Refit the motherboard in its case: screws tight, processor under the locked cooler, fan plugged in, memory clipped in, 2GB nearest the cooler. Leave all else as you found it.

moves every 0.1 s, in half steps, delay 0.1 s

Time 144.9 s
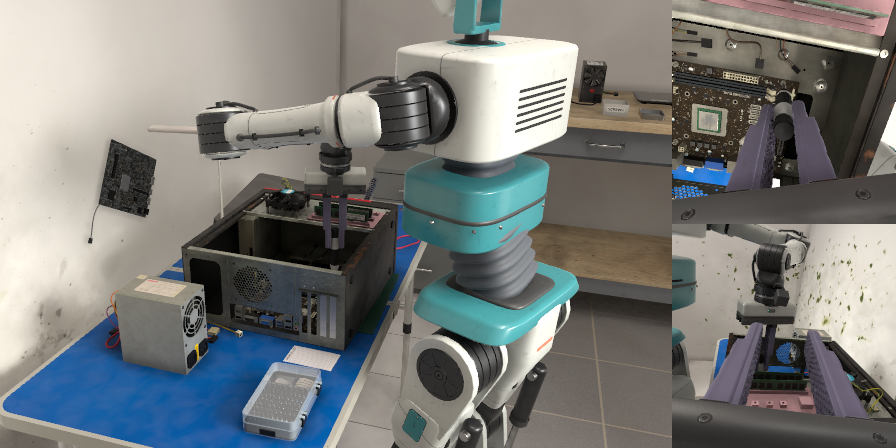C522 R527596647451499413413500549043e614569661 L499647580500600500600500499017e451569523

L500500500500500500500
L501502502
L501504502
L500506500e501496504
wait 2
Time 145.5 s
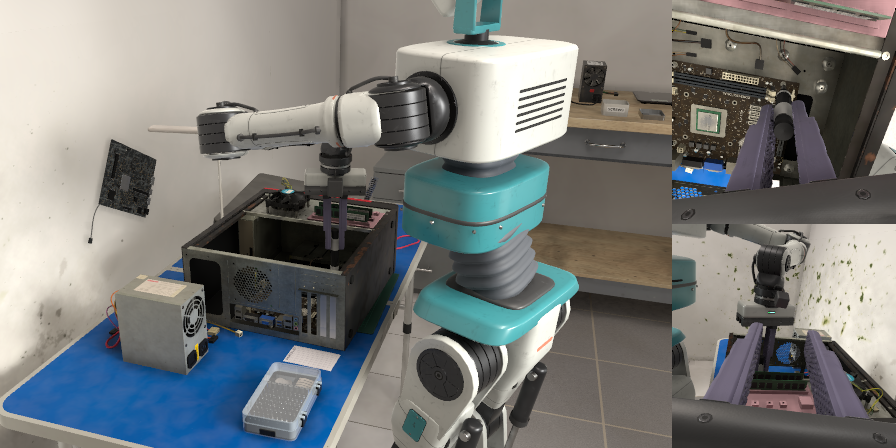C522 R527596647451499413413500549043e614569661 L499648581500600500600500499017e451569524

hold
L500502500
L500502500500508500500
L500502500500544500500
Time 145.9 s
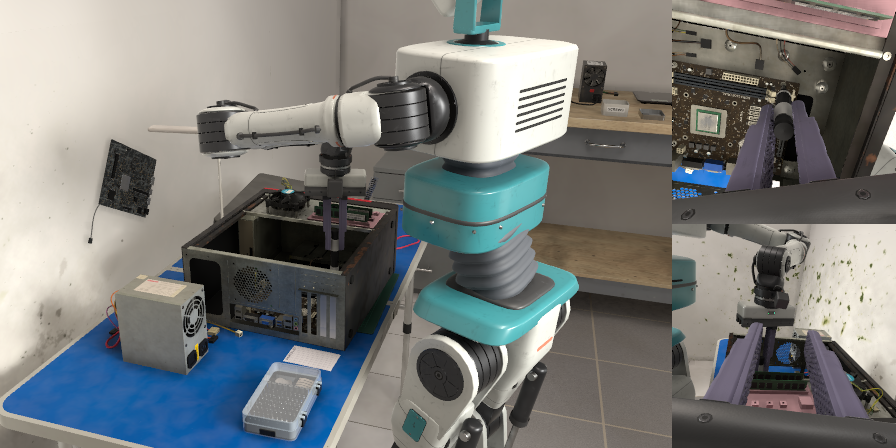C522 R527596647451499413413500549043e614569661 L499648581500600500600500499017e451569524

L500502500500584500500
L500500500500602500500
L500500500500604500500
L498502501500604500500
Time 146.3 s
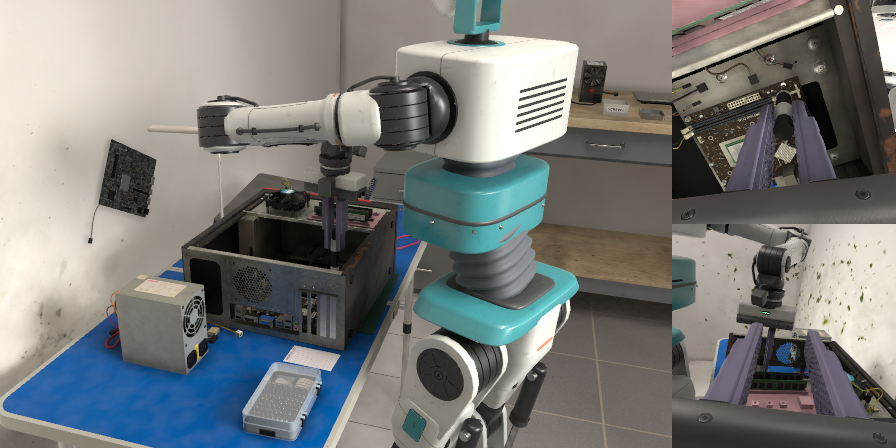C522 R527596647451499413413500549043e614569661 L499648581500600500580500440017e451567524

L498500501500606500500
L498500501500606500500e500480506
L500502500500604500500
L500500500500604500500
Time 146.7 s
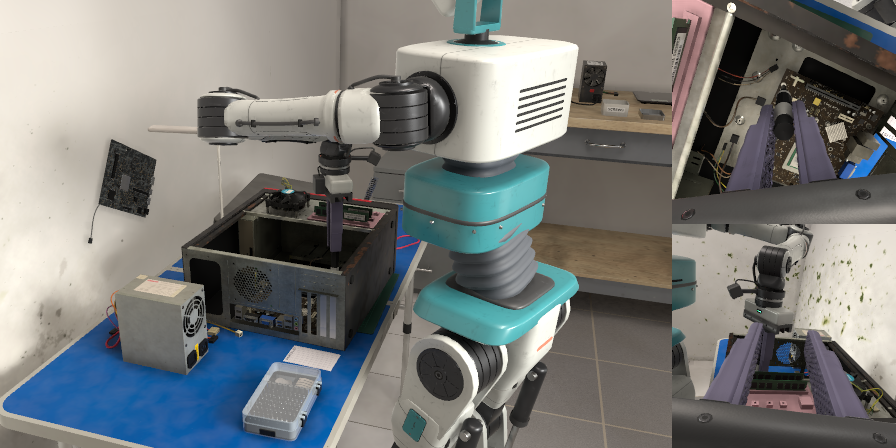C522 R527596647451499413413500549043e614569661 L499648581501600500513500401017e451564525

L501500502500606500500
L501502502500606500500
L499502498502606499500
L499500498502606499500e498480501
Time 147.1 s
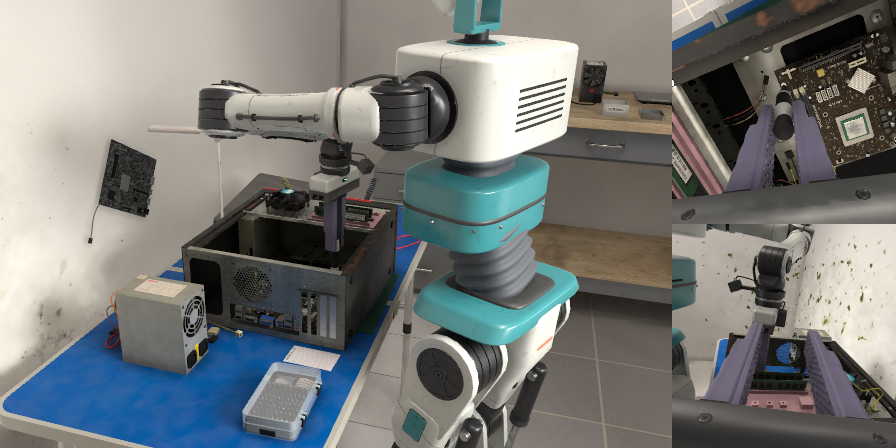C522 R527596647451499413413500549043e614569661 L499648581500600499438500422017e451561527

L500502500500604500500
L502502499501604502500
L500500500500598500500
L500500500500562500500
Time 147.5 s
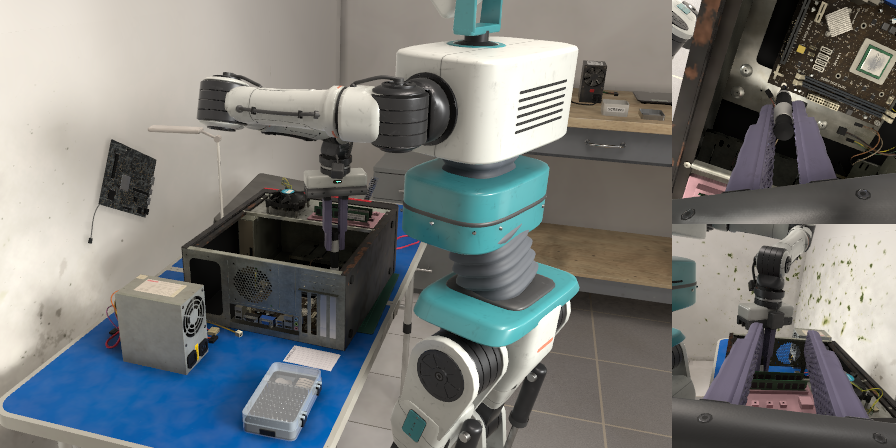C522 R527596647451499413413500549043e614569661 L499648581500600500401500489017e451558527

L500502500
hold
L500500500500500500500
hold
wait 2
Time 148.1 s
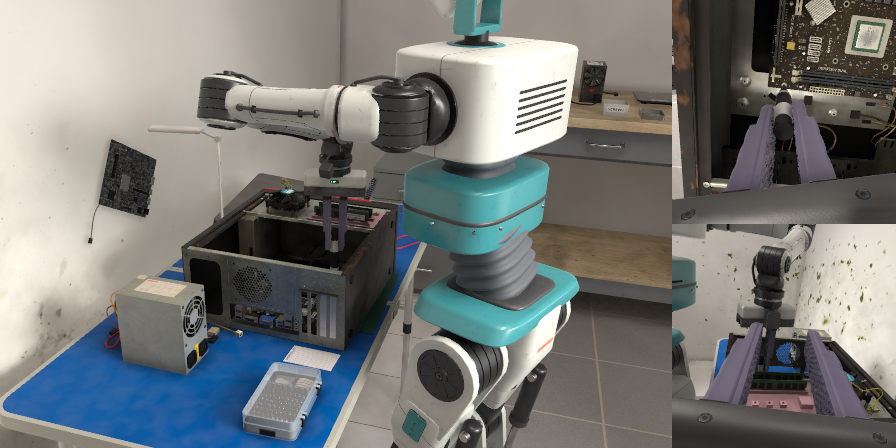C522 R527596647451499413413500549043e614569661 L499648581500600500400500508017e452557528

hold
L500496500
L500490500500492500500
L498492501500456500500
L500496500500416500500
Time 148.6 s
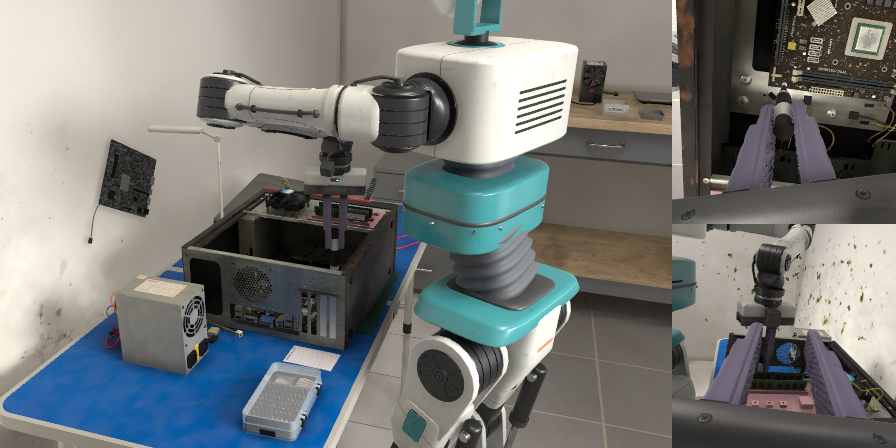C522 R527596647451499413413500549043e614569661 L499647581500600500400500500017e451557528

L500500500500398500500
L500500500500396500500
L500500500500396500500e499504498
L502500499500394500500
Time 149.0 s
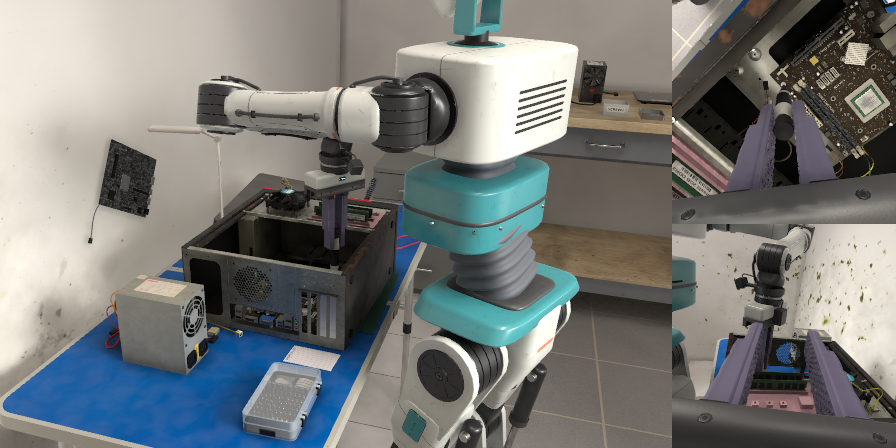C522 R527596647451499413413500549043e614569661 L499647581500600500427500431017e451559527

L501500502500394500500
L500500500500396500500
L500500500500396500500
L500498500500394500500
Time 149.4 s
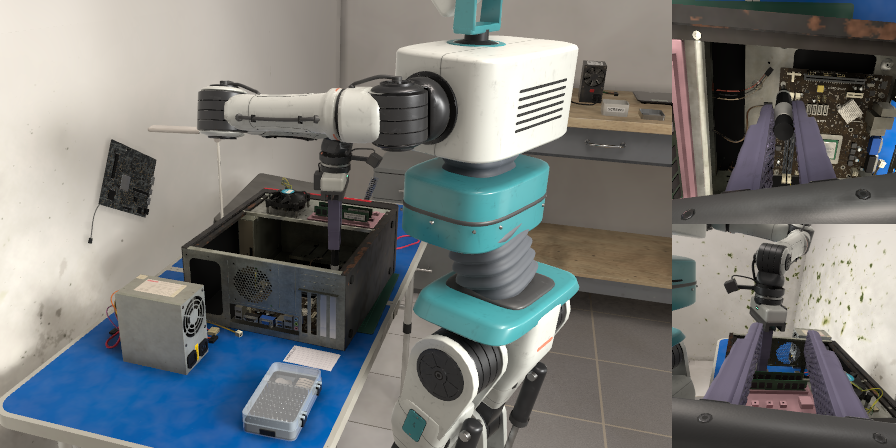C522 R527596647451499413413500549043e614569661 L499647581500600500499500400017e451561526

L500500500500394500500
L500500500500394500500e498510494
L500500500500394500500
L500500500500396500500
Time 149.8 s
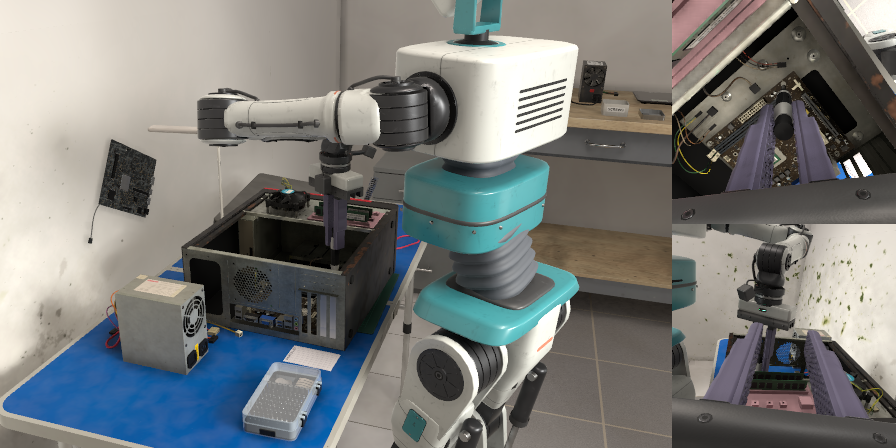C522 R527596647451499413413500549043e614569661 L499647581500600500571500430017e451564525

L500500500500396500500
L500500500500394500500
L500500500500394500500e501510498
L500500500500396500500
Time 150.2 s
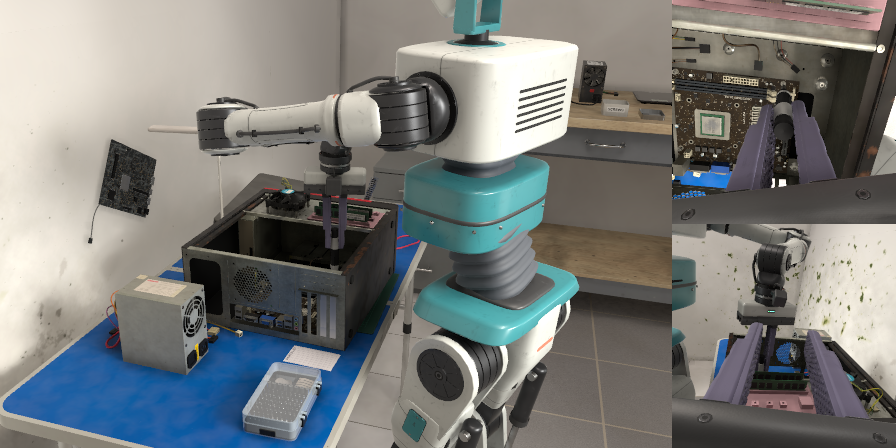C522 R527596647451499413413500549043e614569661 L499647581501600500600499503017e451568524

L500500500500396500500
L501500502498394501500
L500498500498394501500
L500500500500396500500
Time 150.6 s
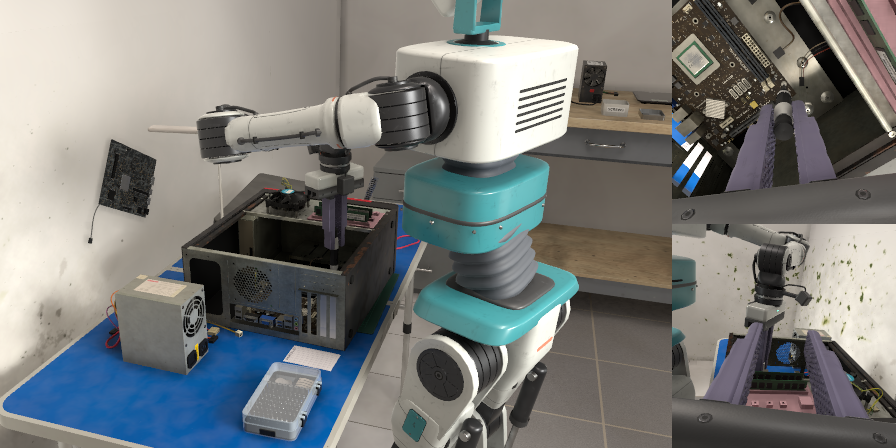C522 R527596647451499413413500549043e614569661 L499647581501600500567500574017e452571523

L502500499501396502500
L500500500498402501500e502510499
L500500500500440500500
L500500500500478500500
